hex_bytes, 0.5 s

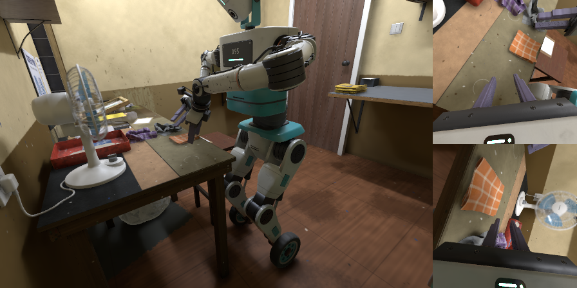R -244 301 1079, -53 44 -73, -25 -90 -36, 29. L -117 300 836, -26 85 45, 37 -34 86, 50. Base. Camera 1134, -2 38 93, 100 6 0

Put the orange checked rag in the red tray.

A055F64A95F26C487FC509859879A28547ADAE59C1800800800
